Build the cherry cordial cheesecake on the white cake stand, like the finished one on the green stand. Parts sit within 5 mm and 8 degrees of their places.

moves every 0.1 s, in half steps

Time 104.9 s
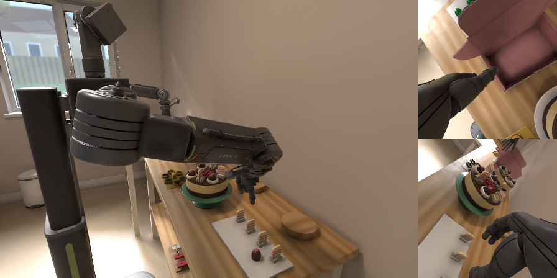C515 R528577379518598506477499597045t513510605i520567606m505568605r492534555l482533550e465514322 L441567554536571439535429439011t558426573i525406600m505399606r484405600l465419587e359507554

R529588415500504497500
R518604447500504497500
R509608470
R502590487
R499566494
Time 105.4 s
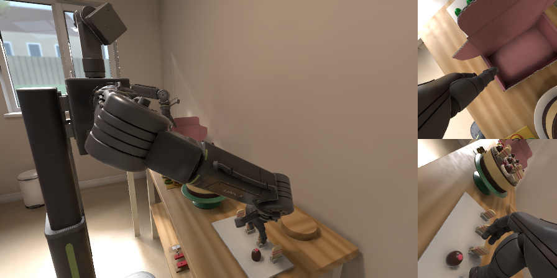C515 R532597367519598506479499598045t513510605i520567606m505568605r492534555l482533550e471516325 L442567554536571439535429438011t558426573i525406600m505399606r484405600l465419587e359507555

R497536498
R496516499498500499500
hold
hold
hold
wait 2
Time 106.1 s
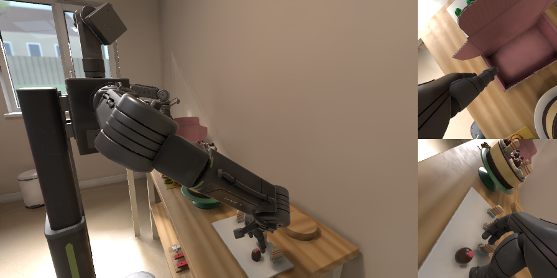C515 R532602367520598505479500598045t513510605i520567606m505568605r492534555l482533550e473517326 L441567554536571439535429439011t558426573i525406600m505399606r484405600l465419587e359507554

R498498503
hold
R498498503
hold
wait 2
R498510499t500505500i500495500m500495500
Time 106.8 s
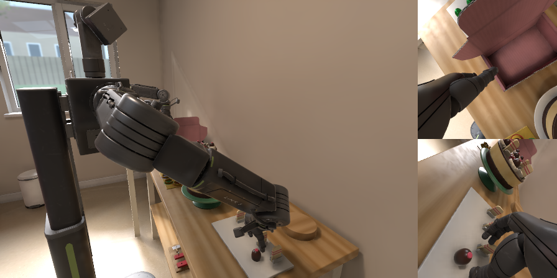C515 R532602367520598505479500598045t513510605i520567606m505568605r492534555l482533550e473517326 L441567554536571439535429439011t558426573i525406600m505399606r484405600l465419587e359507554

R498524499
R498538499t500505500i500494500m500495500
R498544499t500505500i500494500m500495500
R497542498t500505500i500494500m500495500
R497534498t500505500i500494500m500495500
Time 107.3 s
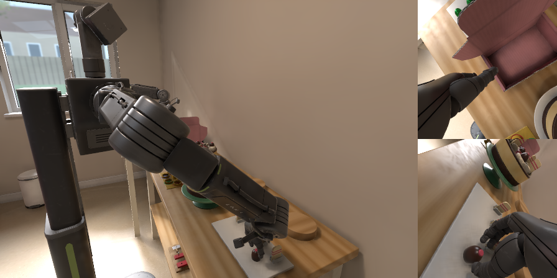C515 R532609367520598505479499598030t513517605i520559606m505560605r492534555l482533550e477518328 L441567554536571439535429439011t558426573i525406600m505399606r484405600l465419587e359507554

R497520500t500505500i500494500m501495500
R498510499t500505500i500494500m501495500
Rt500500499i500499500m500494500
Rm500497499
Rt501507499i499495499
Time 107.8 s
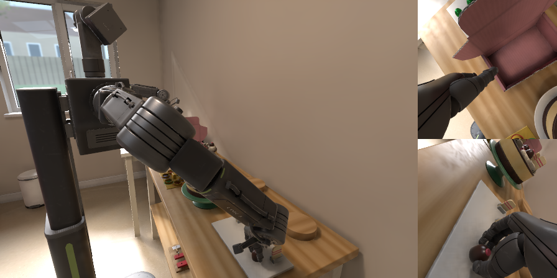C515 R532612367520598505479500598022t512519605i521554606m505553606r492534555l482533550e479518330 L441567554536571439535429439011t558426573i525406600m505399606r484405600l465419587e359507555

R498500499t501511499i499494499r500500498l501501498
Rt501509499
Rr500500497l501500498
R497492500t501509498i499494498m499497499l500500498
R497478500t501510498r500500498l500500498
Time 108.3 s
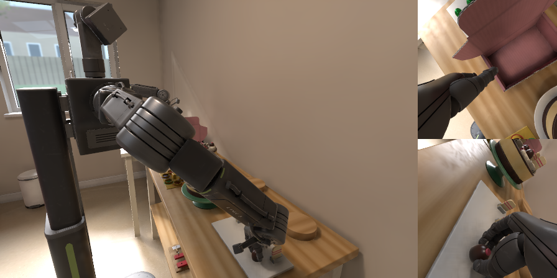C515 R532612367520598505479500598021t512521605i520554606m505554605r492533552l482533547e479518329 L441567554536571439535429439011t558426573i525406600m505399606r484405600l465419587e359507554

R499456502r500500498l500500498
R498432499i499493498m500497499r500500498l500500498
R497406500r500501498
R497386500e441488470
R496374509
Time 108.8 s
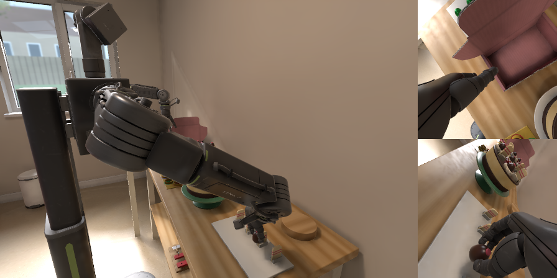C515 R532595368520598505479500598020t512521605i521554606m505554605r492534549l482533545e470516324 L441567554536571439535429439011t558426573i525406600m505399606r484405600l465419587e359507554

R491372526
R484386550r499501499l500501499
R477406580
R470432604
R465454620
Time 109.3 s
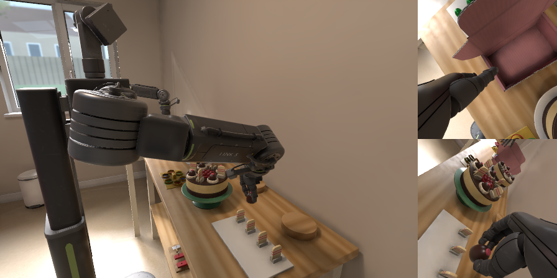C515 R528574382520598504479500598020t512521605i521554606m505554605r491535549l482534544e464513322 L441567554536571439535429438011t558426573i525406600m505399606r484405600l465419587e359507555

R464470626
R464476629
R464478629
R463478631
R463478631
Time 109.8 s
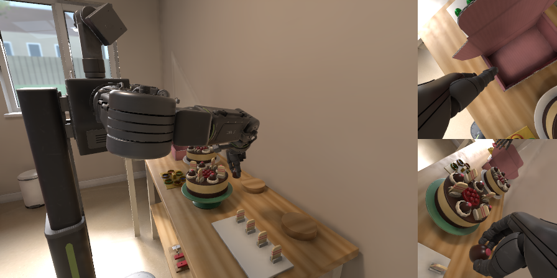C515 R522569407520598504479501598020t512521605i521554606m505554605r491535549l482534544e474513326 L441567554536571439535429438011t558426573i525406600m505399606r484405600l465419587e359507554

R463480631
R464480629501500498500
R464478629
R464478629
R464478629e587508595
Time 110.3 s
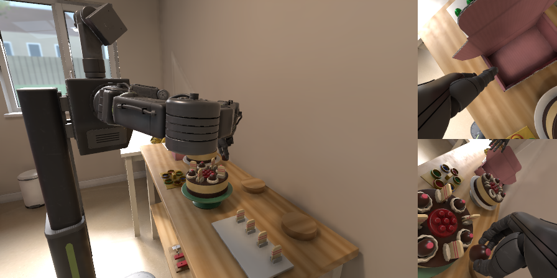C515 R514565435521598503479501598020t512521605i521554606m505554605r491535549l482534544e492517340 L441567554536571439535429438011t558426573i525406600m505399606r484405600l465419587e359507554

R464478629
R464478629
R462478628
R462478628
R464478626
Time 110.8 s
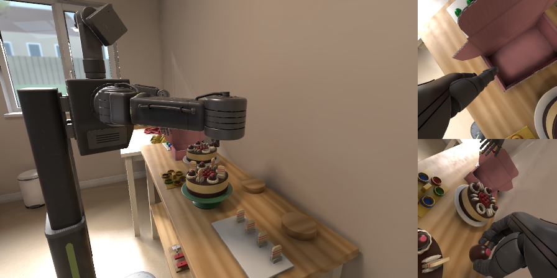C515 R507561463521598504479501598020t512521605i521554606m505554605r491535549l482534544e508517365 L441567554536571439535429438011t558426573i525406600m505399606r484405600l465419587e359507554

R465478628
R465480628e527492637
R465480628e517486638
R465484628
R465490628
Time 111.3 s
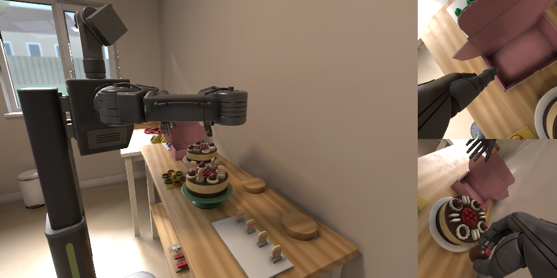C515 R499557494521598504479501598020t512521605i521554606m505553605r491535549l482534544e513515394 L441567554536571439535429439011t558426573i525406600m505399606r484405600l465419587e359507554

R467512619
R473546603
R481580575
R490600542
R497598515e489546522
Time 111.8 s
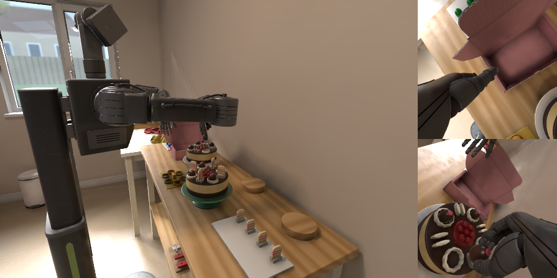C515 R494569512521598504479501598020t512521605i521554606m505554605r491535549l482534544e510521415 L441567554536571439535429439011t558426573i525406600m505399606r484405600l465419587e359507554

R500580500e493538507
R501552496
R499528494
R500510497
hold
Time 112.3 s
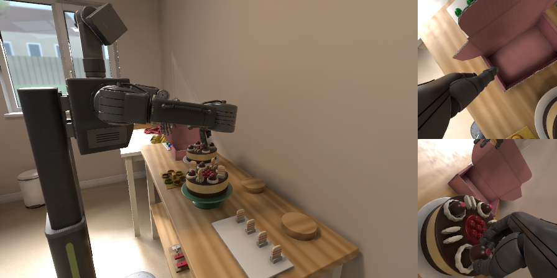C515 R494578512521598504479500598020t512521605i521554606m505553605r491535549l482534544e509526416 L441567554536571439535429439011t558426573i525406600m505399606r484405600l465419587e359507554

hold
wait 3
R501498496
R502498494
hold
hold
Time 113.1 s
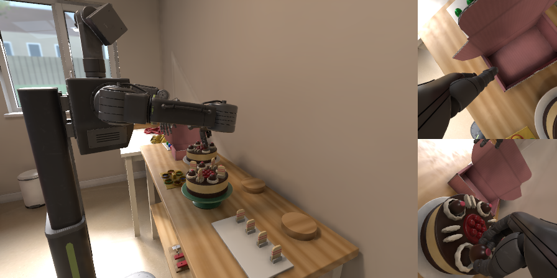C515 R494578512521598504479500598020t512521605i521554606m505553605r491535549l482534544e509526415 L441567554536571439535429439011t558426573i525406600m505399606r484405600l465419587e359507554

hold
hold
R499506494
R501514496
R501520496
R500520497
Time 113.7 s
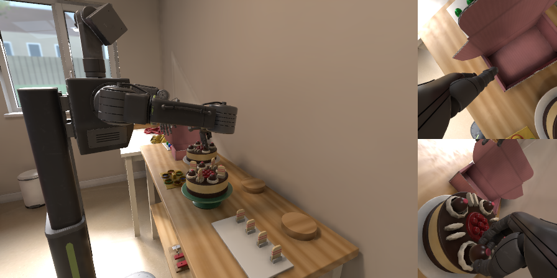C515 R495581512521598504479500598020t512521605i521554606m505553605r491535549l482534544e509528415 L441567554536571439535429439011t558426573i525406600m505399606r484405600l465419587e359507554

R500518497t503509498i498492498
R498516496
R498510496
hold
hold
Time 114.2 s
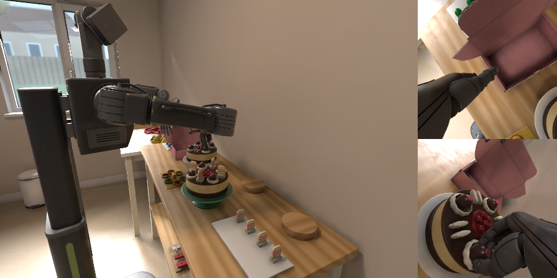C515 R494583512521598504479500598020t513521605i520554606m505553605r491535549l482534544e509529415 L441567554536571439535429439011t558426573i525406600m505399606r484405600l465419587e359507554

hold
R500498497t501507498i499494498m500499499
R501498498t500502500i500498500m500499500
Rt500499500i500501500m500501500
R498496499t500499500i500501500m500502500
R498484499t500499500i500502500m500502500
R500466497t500498500i500503500m500503500
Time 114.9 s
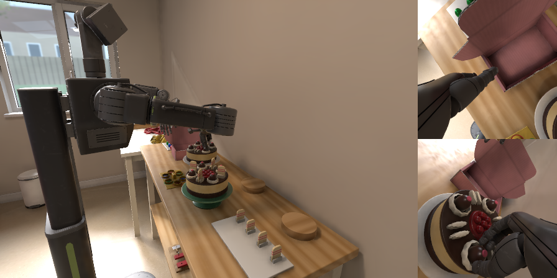C515 R494582512521598504479500598025t513519605i520556606m505555605r491535549l482534544e509529415 L441567554536571439535429439011t558426573i525406600m505399606r484405600l465419587e359507554

R501440496500498503500t500497500i500506499m500504500r500500502l500500501
R501420488t500500499i499504499m500504500r500499504
R511422457r500500503l500499504
R523436420499496504500t500502500r500501503e521462426
R535462390498494506500i500499500r500500502l500500503
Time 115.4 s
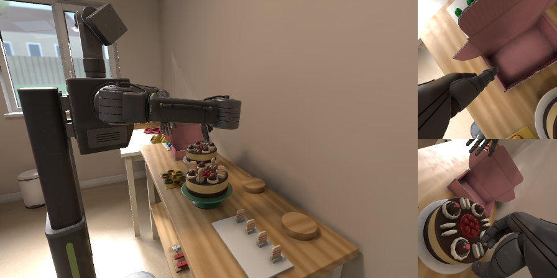C515 R497568504519598505478500597029t513519604i520560605m505560605r491535553l482533548e511522409 L441567554536570439535429439011t558426573i525406600m505399606r484405600l465419587e359507554

R539484373497492508500
R541500367497492508500r500500501l500500501
R539506366497492508500r500500501
R541508367497492508500l501500501
R541510367497492508500l501500501
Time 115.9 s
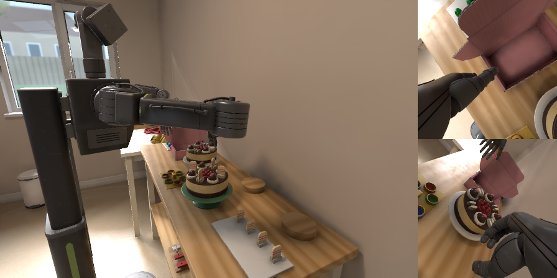C515 R506568477514599504472500596028t513519605i520559605m505560605r491535554l482533549e512521382 L441567554536571439535429439011t558426573i525406600m505399606r484405600l465419587e359507554

R541512367495492507500r500499501e469496382
R539510366495492507500l500499501e463490387
R539510366496492509500
R539510366496492509500
R540510369497492508500 L498498499
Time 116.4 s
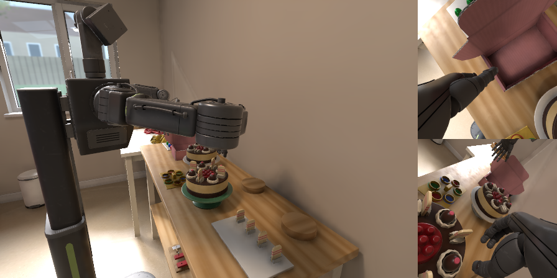C515 R514570449508600503466500594028t513519605i520559605m505560605r491534555l482533550e504520357 L441567554536571439535429439011t558426573i525406600m505399606r484405600l465419587e359507554

R540510369497492508500
R541510367497492508500
R541510367497492508500
R540520369495492507500
R536532374495492507500
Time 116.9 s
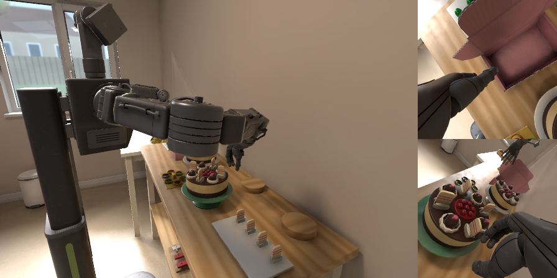C515 R523573422503600502461500592028t513519605i520559605m505560605r491534555l482533550e493518341 L441567554536571439535429439011t558426573i525406600m505399606r484405600l465419587e359507554

R532560390495494507500
R526586413497494505500
R516604443498496503500
R508606469
R500588486
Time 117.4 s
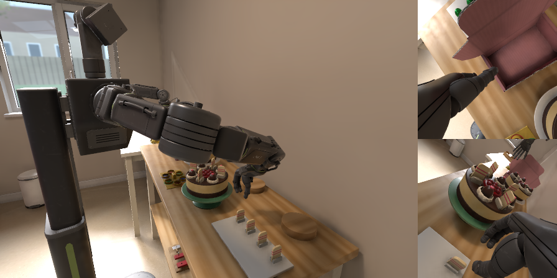C515 R527592407499600500458499591028t513519605i520559605m505560605r491534555l482533550e491520339 L441567554536571439535429439011t558426573i525406600m505399606r484405600l465419587e359507554

R497564493
R497536498
hold
hold
hold
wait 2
